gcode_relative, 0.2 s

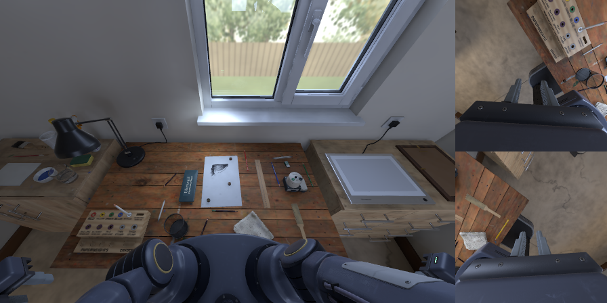R 33 -472 283, 0 1 -100, -76 -65 -1, 22. L 25 470 283, 0 0 -100, 76 -65 0, 40. Base. Head 0 50. Camera 44 2 780, 65 0 -76, 0 -100 0

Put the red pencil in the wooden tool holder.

T1 G91 G1 X49.2 Y-12.8 Z-9.5 A1.4 B1.8 C4.5 S33.3
T2 G91 G1 X5.0 Y0.7 Z0.0
M100 (base) 0.4 -0.4 0.0
